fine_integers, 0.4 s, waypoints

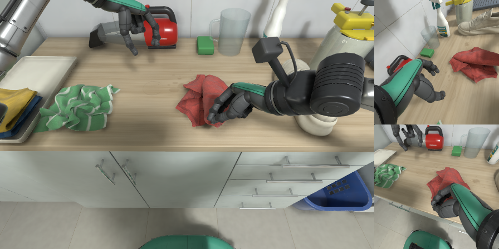R 385 -63 977, -15 60 -79, 98 1 -18, 0, tips 16 47 122, 24 52 124, 5 54 124, -10 43 56, -22 42 51. L 607 118 1031, -19 -20 -96, -72 70 0, 54, tips 15 -12 124, 24 -82 125, 7 -81 125, -10 -40 66, -22 -39 59. Base. Head 0 46. Camera 131 0 1293, 61 0 -80, 0 -100 0
38512,-6276,97656,-18273,-17444,-4278,0,1626,4705,12153,2370,5176,12363,544,5404,12380,-1001,4309,5589,-2167,4158,5114,60666,11801,103060,11252,-26536,1548,5412,1460,-1243,12414,2394,-8165,12530,661,-8145,12513,-961,-3990,6604,-2156,-3905,5909,0,0,0,11,8013

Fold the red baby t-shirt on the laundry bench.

37719,-5606,97881,-17313,-17559,-4116,52,1744,5922,11566,2164,4484,12141,529,4608,11974,-1008,4273,5601,-2097,4092,5172,61226,11819,103061,10982,-26787,1427,5411,1463,-1226,12414,2393,-8183,12531,660,-8159,12515,-964,-3982,6603,-2140,-3906,5913,1,-2,0,16,8012
